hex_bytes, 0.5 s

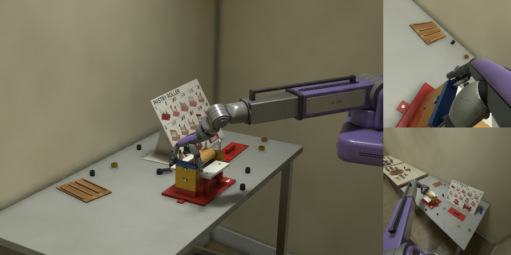R -9 809 1958, -2 100 1, -86 -2 51, 93, tips 15 -12 122, 24 102 120, 6 100 123, -8 29 69, -17 30 61. Base. Camera 1800, 0 32 95, 100 -1 0

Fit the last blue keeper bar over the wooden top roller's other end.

75B85147280080080000080382D7FE80180F80080182A8018008138397FC80B836800800800
